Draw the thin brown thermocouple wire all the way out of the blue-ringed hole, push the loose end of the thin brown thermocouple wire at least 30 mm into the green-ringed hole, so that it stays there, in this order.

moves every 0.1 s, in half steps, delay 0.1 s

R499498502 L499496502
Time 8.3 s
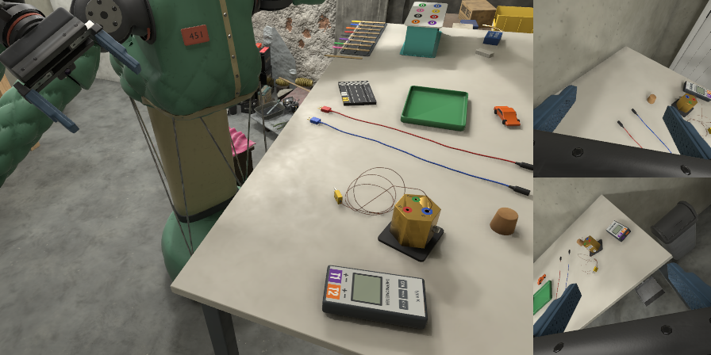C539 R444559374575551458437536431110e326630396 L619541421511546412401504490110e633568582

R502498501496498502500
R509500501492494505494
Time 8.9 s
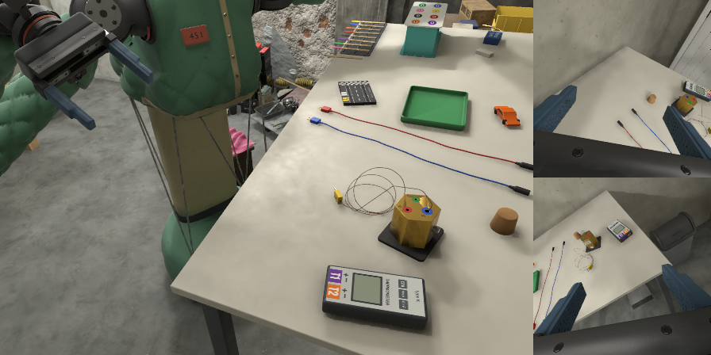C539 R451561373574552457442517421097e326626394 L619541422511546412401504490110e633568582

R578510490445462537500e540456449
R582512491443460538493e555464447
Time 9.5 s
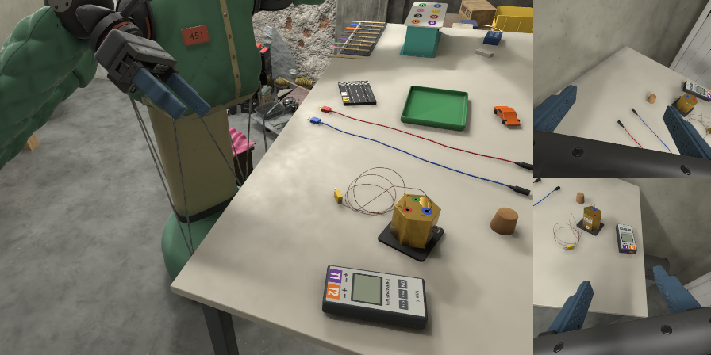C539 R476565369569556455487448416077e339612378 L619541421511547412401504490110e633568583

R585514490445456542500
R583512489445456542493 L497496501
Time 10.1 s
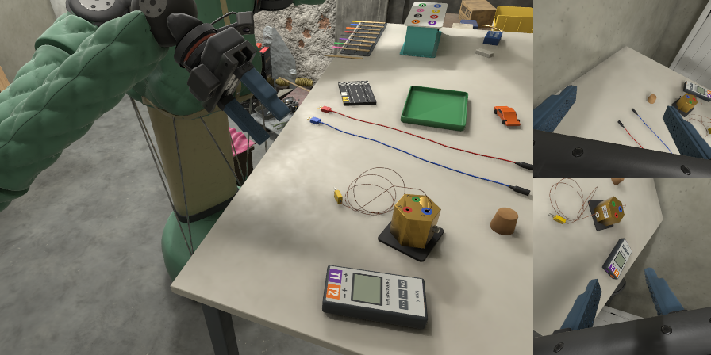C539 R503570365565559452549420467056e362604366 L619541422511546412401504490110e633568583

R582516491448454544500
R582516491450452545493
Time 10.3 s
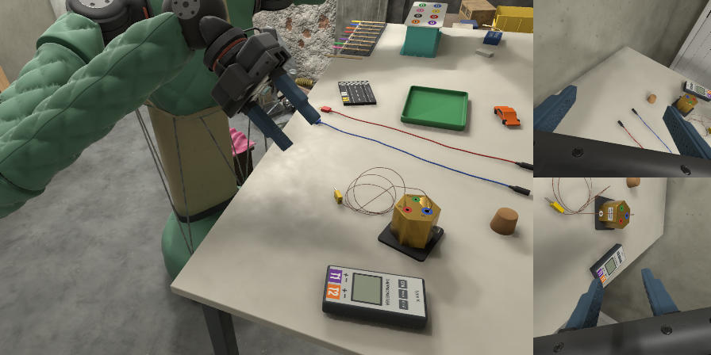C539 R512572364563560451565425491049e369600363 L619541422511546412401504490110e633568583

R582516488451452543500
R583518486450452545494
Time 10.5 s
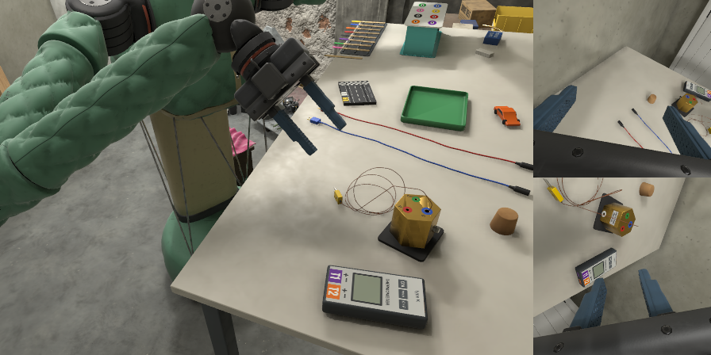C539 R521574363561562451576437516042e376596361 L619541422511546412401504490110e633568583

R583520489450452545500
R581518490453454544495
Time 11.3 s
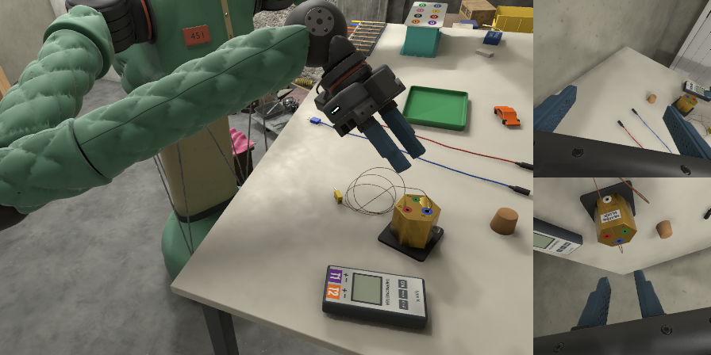C539 R548581359557564449568499574031e399581356 L619541422511546412401504490110e633568583

R497498501
hold
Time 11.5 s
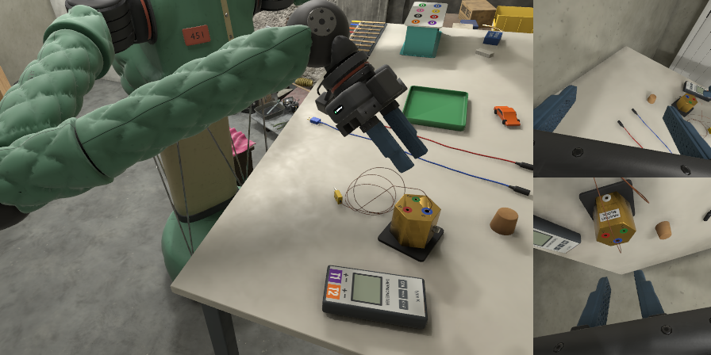C539 R548582359557564448567501574031e399581356 L619541422511546412401504490110e633568583

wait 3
R495494501
R493494500
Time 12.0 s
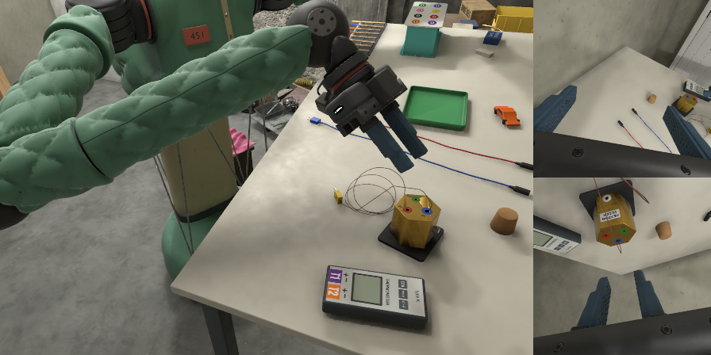C539 R548582359557564448567500574031e399581356 L619541422511546412401504490110e633568583

hold
hold
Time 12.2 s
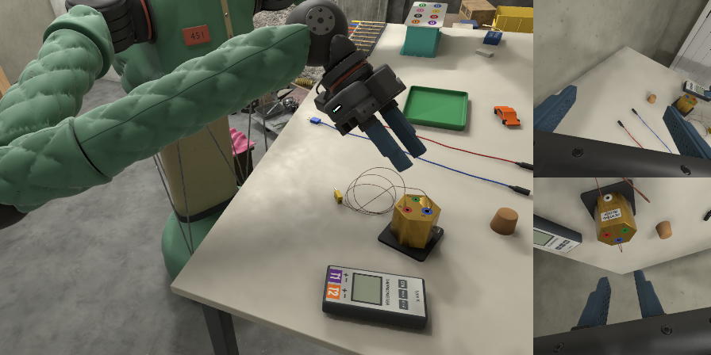C539 R547581359557564448567500574031e399581356 L619541422511546412401504490110e633568583

hold
R500502500
R504508498500500500496
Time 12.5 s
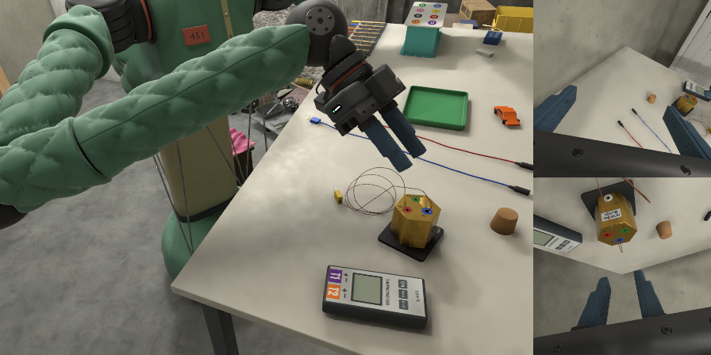C539 R547581359557564448567500574031e399581356 L619541422511546412401504490110e633568583

R510516492
R515524486500498500493
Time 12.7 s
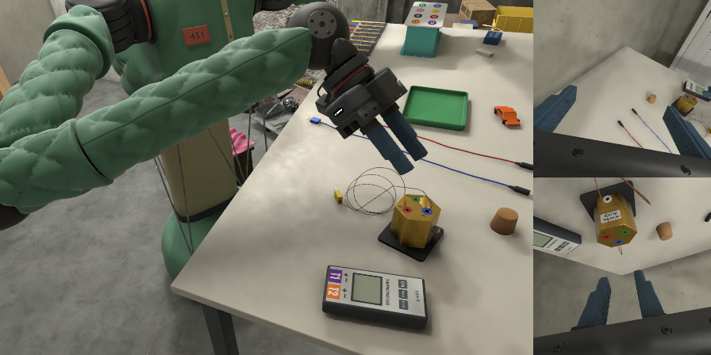C539 R548583358557564448567500574030e399581356 L619541422511546412401504490110e633568583

R519534483e519532504
R522538483
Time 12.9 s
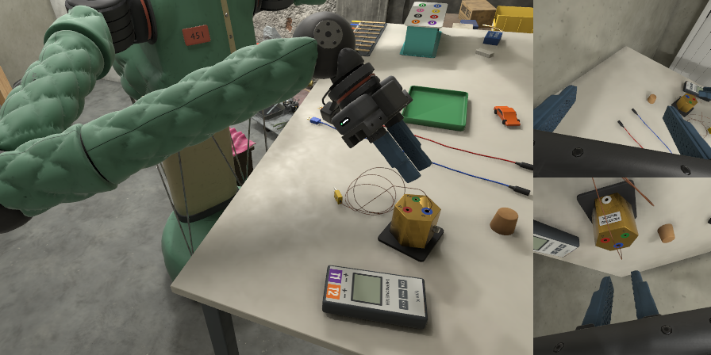C539 R550586356557564449567500575024e400583356 L619541422511546412401504490110e633568583

R519536483
R514526488501498498495
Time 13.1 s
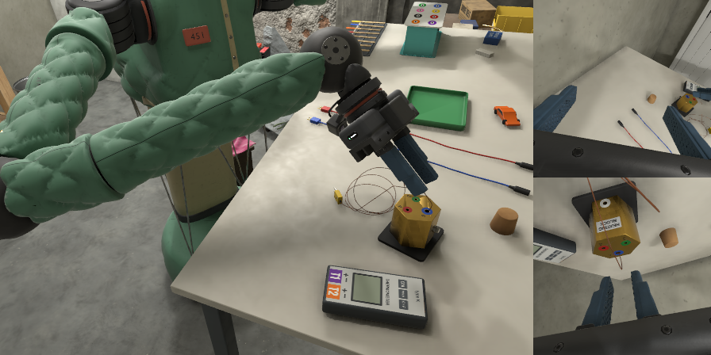C539 R553590354557565449566500575024e402586357 L619541422511546412401504490110e633568583

R510522492
R507520492
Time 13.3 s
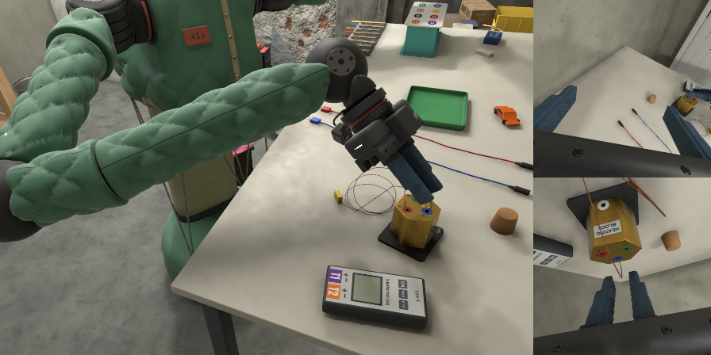C539 R555593353558564450566500575019e403587357 L619541422511546412401504490110e633568582

R505516496
R504512498
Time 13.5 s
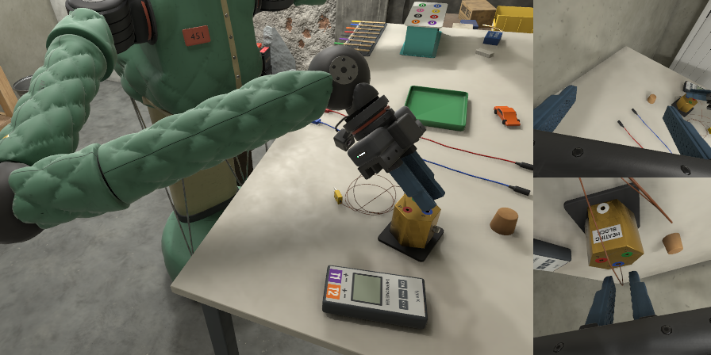C539 R556595352558564450566500575019e403589357 L619541422511546412401504490110e633568583

hold
R498500499
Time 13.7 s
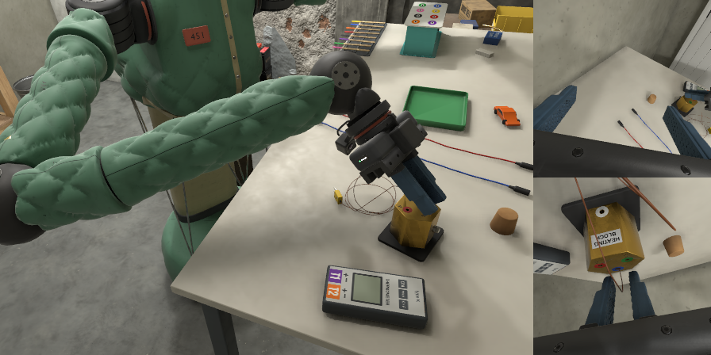C539 R556597352558564450566500575019e403589357 L619541422511546412401504490110e633568583

R496496500498500499481
hold
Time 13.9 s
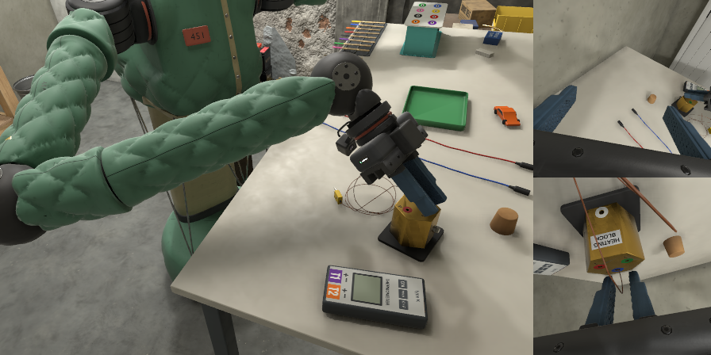C539 R556597352558564450566500575019e403590358 L619541422511546412401504490110e633568583

R497496501500500500500
hold
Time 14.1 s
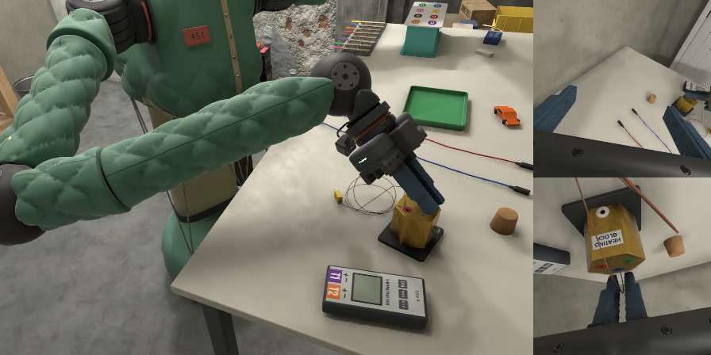C539 R556597352558564449566500575000e403590358 L619541422511546412401504490110e633568583

hold
hold
R497492501
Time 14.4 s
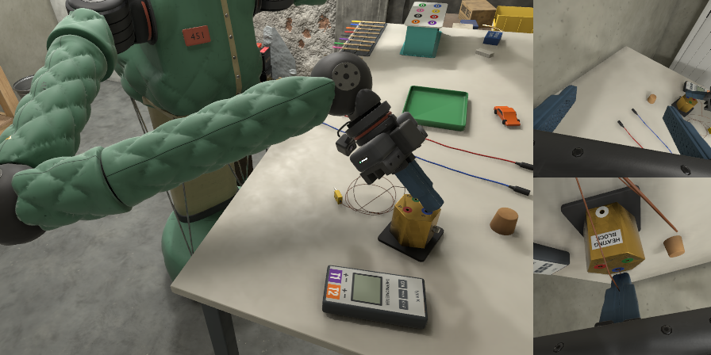C539 R556597352558564450566500575000e403589357 L619541422511546412401504490110e633568583

R497484501
R497472501
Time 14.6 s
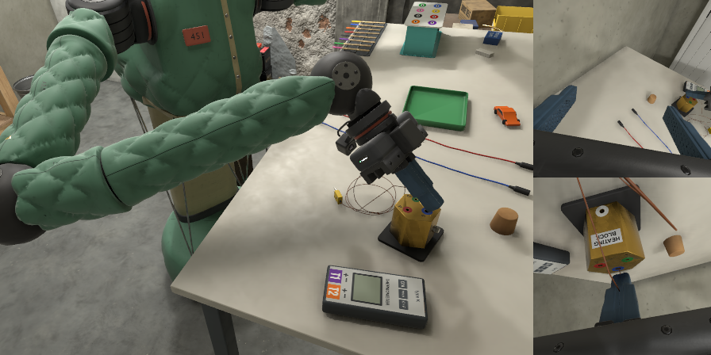C539 R556596352558564450566500575000e403589357 L619541422511546412401504490110e633568583

R497462501
R497458501
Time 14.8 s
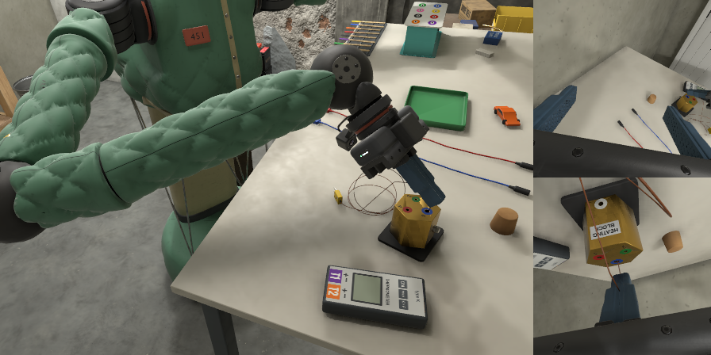C539 R556593352558564450566500575000e404588357 L619541422511546412401504490110e633568583

R497460501
R497468501
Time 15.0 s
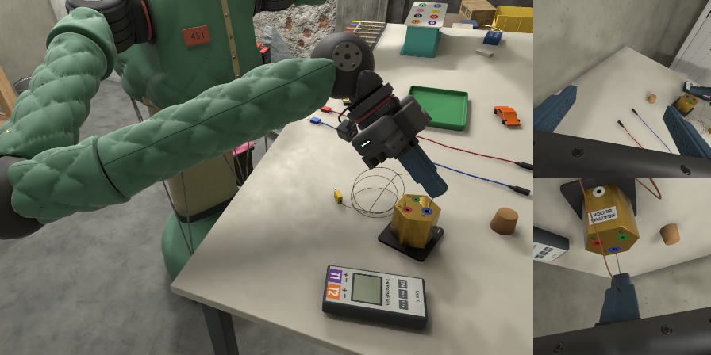C539 R556589352558564450566500575000e404586357 L619541422511546412401504490110e633568583

R497478501
R497488501
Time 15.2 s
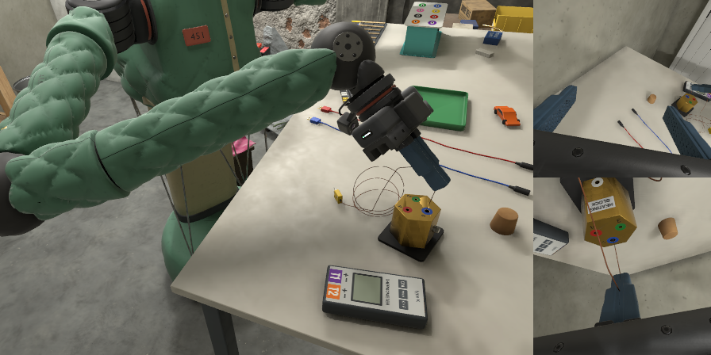C539 R556587352558564450566500575000e405584357 L619541422511546412401504490110e633568583

hold
hold
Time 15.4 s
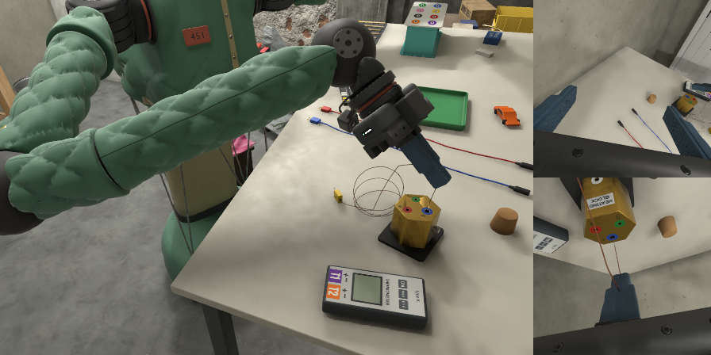C539 R556586352558564450566500575000e405583357 L619541422511546412401504490110e633568583

hold
hold
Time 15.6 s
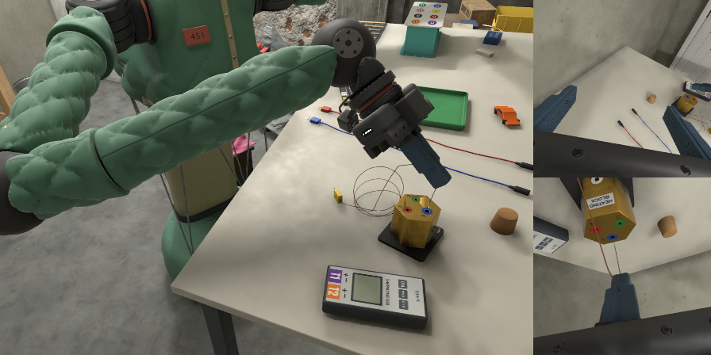C539 R556586352558564450566500575000e405583357 L619541422511546412401504490110e633568583

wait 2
R495496504498500499500
R492494509497500498500
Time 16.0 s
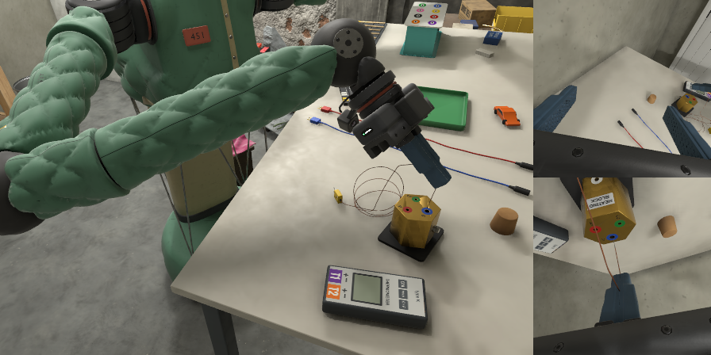C539 R556586352558564450566500575000e405583357 L619541422511546412401504490110e633568583

R490492517496500495500
R488492523495500492500
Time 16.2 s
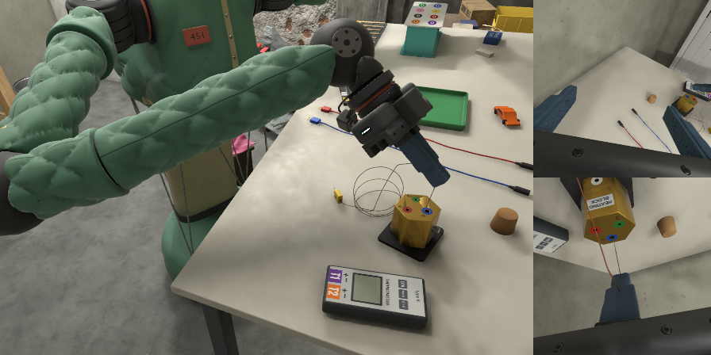C539 R556586353558563449566500575000e404584357 L619541422511546412401504490110e633568583

R487496525493500491500
R487500522494500494500
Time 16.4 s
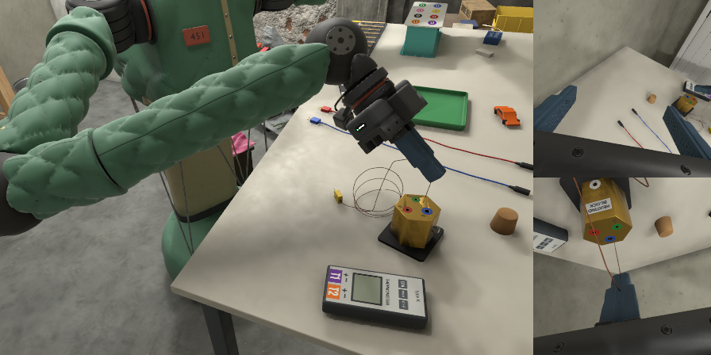C539 R555585355560561448566500575000e403584357 L619541422511546412401504490110e633568583

R490502517496500495500
R493500512498500496500
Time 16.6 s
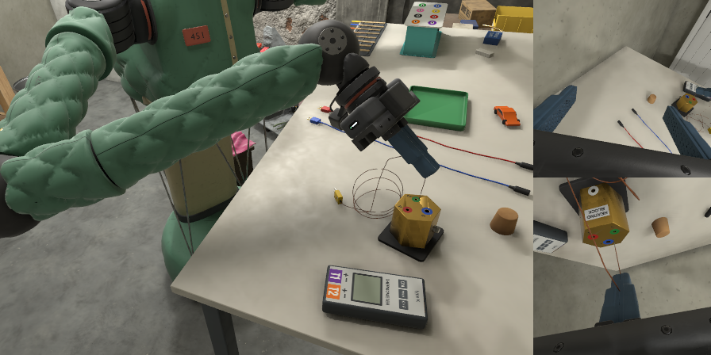C539 R554585357561558447566500575000e402585357 L619541422511546412401504490110e633568583

R496502507
R496502502
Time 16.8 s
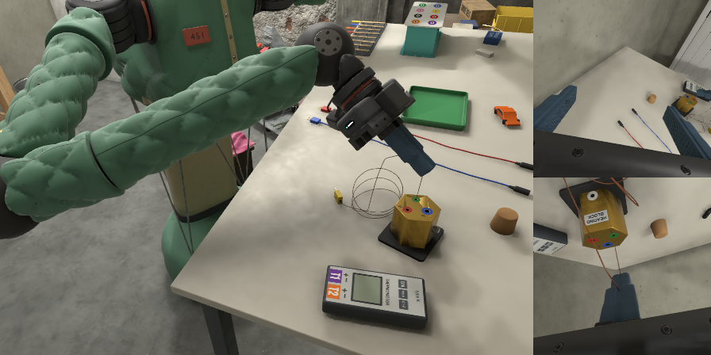C539 R553586359562557446566500575000e401586357 L619541422511546412401504490110e633568583

R497504501
R497504501
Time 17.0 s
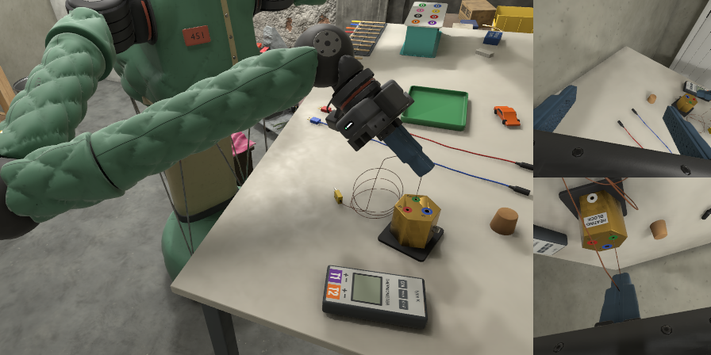C539 R553586359562557446566500575000e401586357 L619541422511546412401504490110e633568583

R497504501
R497504501
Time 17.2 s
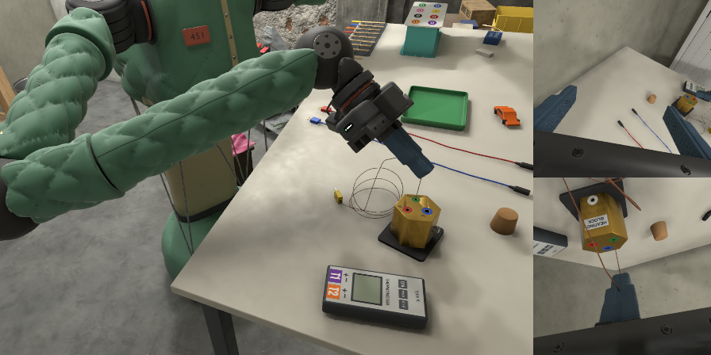C539 R553587359562557446566500575000e401587357 L619541422511546412401504490110e633568582

hold
hold
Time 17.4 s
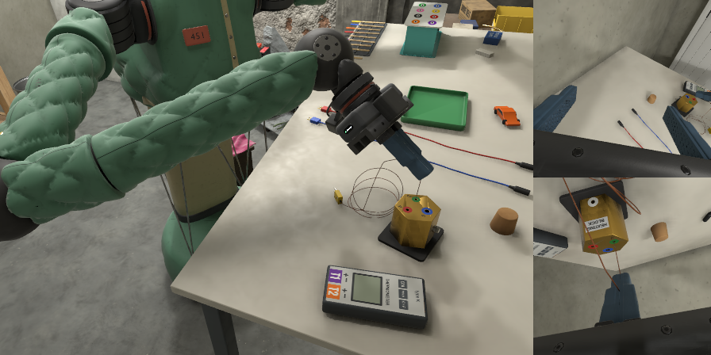C539 R553588359562557446566500575000e401587357 L619541422511546412401504490110e633568582

hold
hold
R497504501
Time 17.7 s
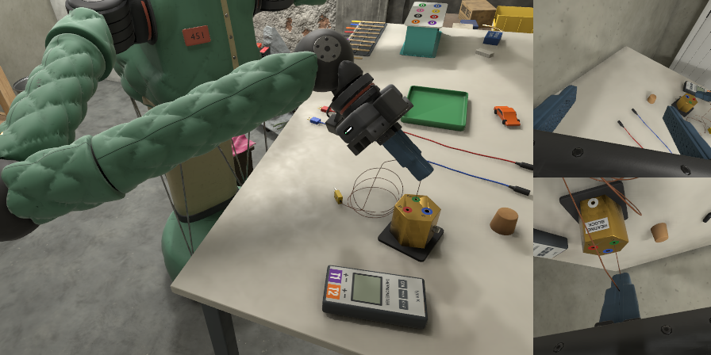C539 R553588359562557446566500575000e401587357 L619541422511546412401504490110e633568583

R497510501
R497518501502500501500
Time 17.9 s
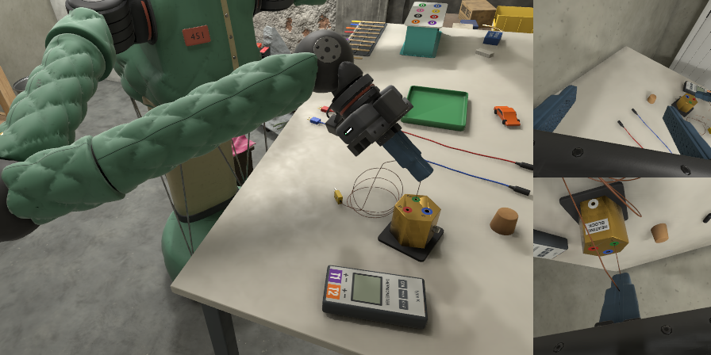C539 R553589359562557446566500575000e401587357 L619541422511546412401504490110e633568583

R497522501502500504500
R497526501504500505500
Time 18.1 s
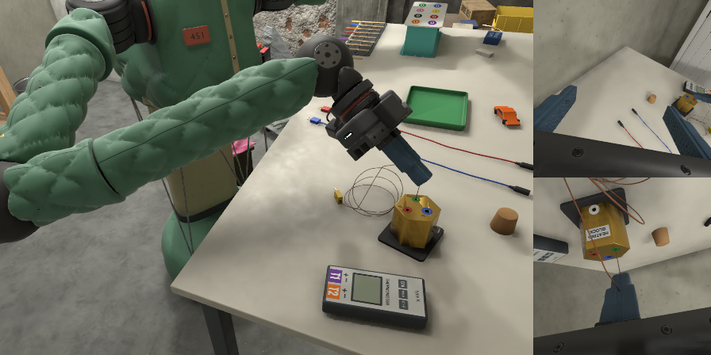C539 R553591359562558446566500575000e401588357 L619541422511546412401504490110e633568583

R499524502504500505500
R497518501504500505500
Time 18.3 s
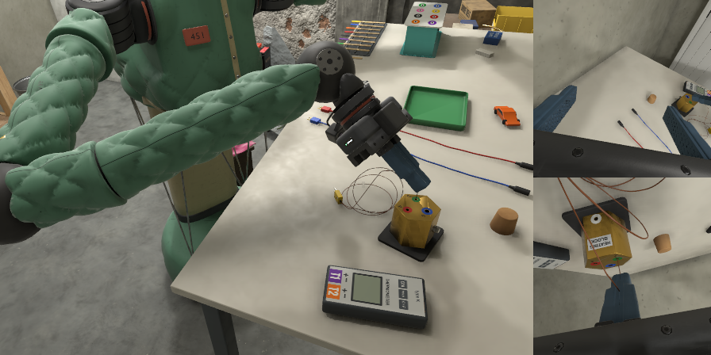C539 R553594359560560447566500575000e401589357 L619541422511546412401504490110e633568583

R497510501504500505500
R497504501
